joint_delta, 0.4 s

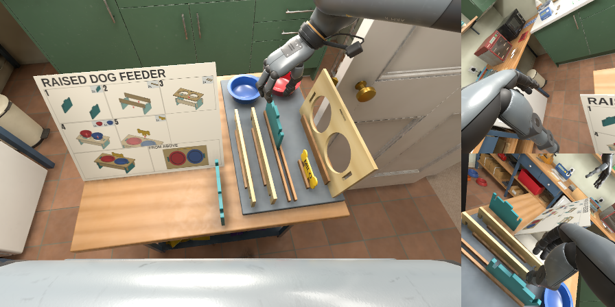R joints 89 63 -90 92 139 -63 -76, 547 -124 194, -1 1 -100, -30 95 1, 33, tips 17 22 124, 26 72 125, 6 72 125, -13 40 67. L joints 33 133 -42 128 81 -53 79, 468 501 333, 0 0 -100, -71 -70 0, 96, tips 17 13 122, 29 -106 123, 6 -107 125, -18 -107 121. Torso joints 747. Base. Head 0 60. Camera 117 0 625, 50 0 -86, 0 -100 0

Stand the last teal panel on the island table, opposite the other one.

R478500462499485592539501t500500500i501500500r500500499 L501501499500501501499500 B500500500
